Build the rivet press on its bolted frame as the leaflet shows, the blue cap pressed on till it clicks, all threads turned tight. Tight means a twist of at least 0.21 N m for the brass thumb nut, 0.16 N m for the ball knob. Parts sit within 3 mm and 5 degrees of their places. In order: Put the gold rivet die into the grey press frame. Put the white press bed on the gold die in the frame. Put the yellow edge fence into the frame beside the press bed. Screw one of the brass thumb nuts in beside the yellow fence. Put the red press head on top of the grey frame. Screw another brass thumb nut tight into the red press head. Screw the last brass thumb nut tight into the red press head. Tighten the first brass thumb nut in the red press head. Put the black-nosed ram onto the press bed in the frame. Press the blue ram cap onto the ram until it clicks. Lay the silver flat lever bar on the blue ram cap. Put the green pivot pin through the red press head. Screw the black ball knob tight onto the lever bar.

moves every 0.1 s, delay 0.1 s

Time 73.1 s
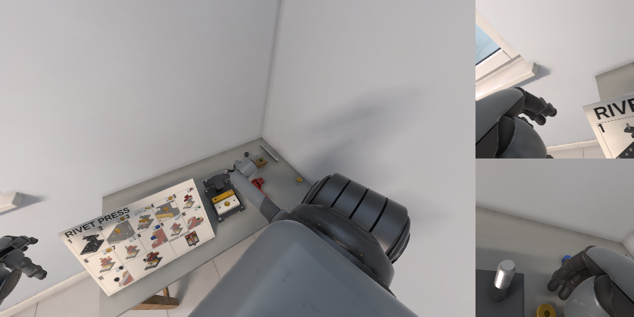C547 R499684385481598501501499600043t517517624i526577625m506577625r487540566e550625283 L364624271500600500582500442096t517513622i529394623m506393625r482393621e403599171 E456547

R501511500
R501508500
R500505500t500503500i500497500m500497500
R500504500t500505499i500498499m500498499
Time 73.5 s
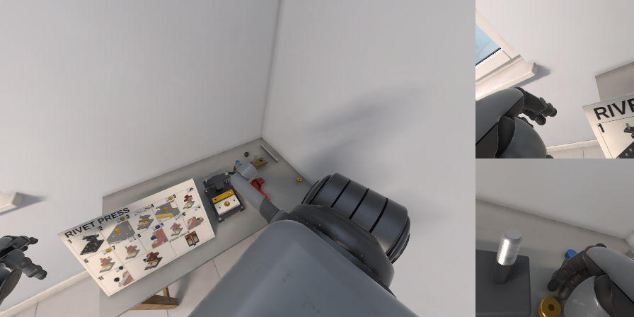C547 R499688385481598501501499600043t517518624i526577625m506577625r487540566e549625283 L364624271500600500582500442096t517513622i529394623m506393625r482393621e403599171 E456547

R500504500t501515497i499493499m500493498r500500498
Rt500502500i500499500m500499500r500500501
Rt501509499i500495500m500495500r500500499
Rt500496501i500500501m500500501r500500501
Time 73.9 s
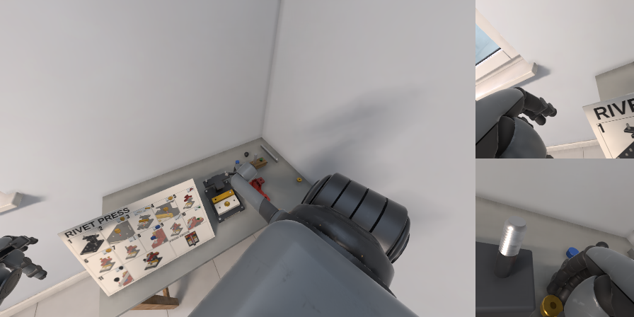C547 R499689385481598501501499600030t517526623i526572624m506572624r487540566e548625283 L365624271500600500582500442096t517513622i529394623m506393625r482393621e403599171 E456547

Rt500502501i499494501m500494501
Rt500501501i500496500
Ri499494499m500495500
Rt500504500i500495500m500495500
Rt501512496i499493498m500494497r500500499
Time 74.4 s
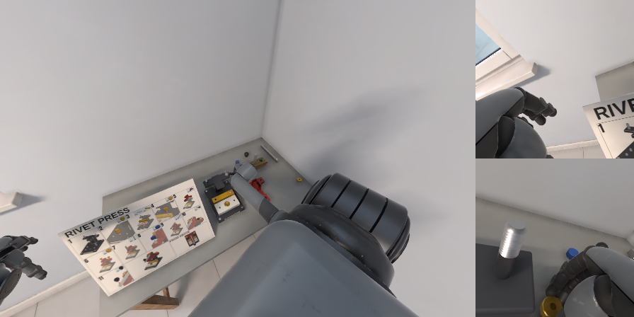C547 R499689386481598501501499600023t517527624i525567625m506566625r487540566e548625283 L365624271500600500582500442096t517513622i529394623m506393625r482393621e403599171 E456547

Rt502526490i499486496m500489495r500500497
Rt503530488i499484495m500487494
Rt502522492i499488496m500491496r500500497
Ri499487496r500500497
